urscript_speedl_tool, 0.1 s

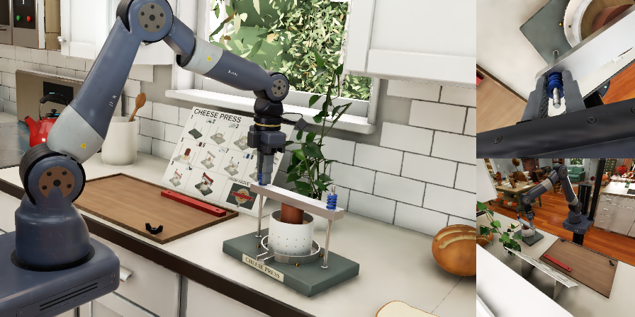R 86 347 1224, 1 100 0, 39 0 -92, 20. Base. Camera 539, 2 24 97, 100 -7 0

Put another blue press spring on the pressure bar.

speedl(in_tool([0.000, 0.000, 0.000, -0.02, 0.01, 0.00]), a=5)
rq_move(177)
set_base([0.000, 0.000, 0.00])
